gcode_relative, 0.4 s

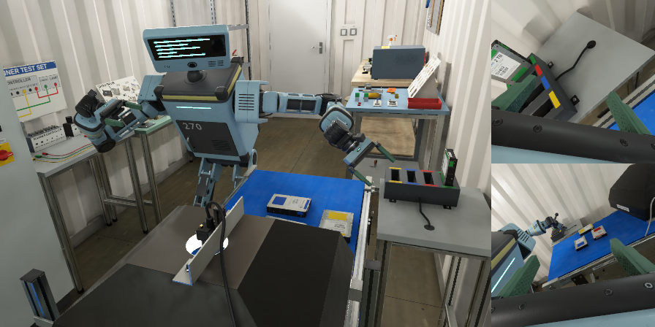R 429 -129 348, 2 99 -12, 96 -6 -28, 110. L 255 781 135, 16 78 -60, 55 -58 -60, 110. Base. Camera 1454 764 667, -85 -35 -39, -36 93 -6

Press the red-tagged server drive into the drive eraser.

T2 G91 G1 X36.8 Y-43.6 Z-8.9 A-0.9 B11.8 C-12.1 S110.0
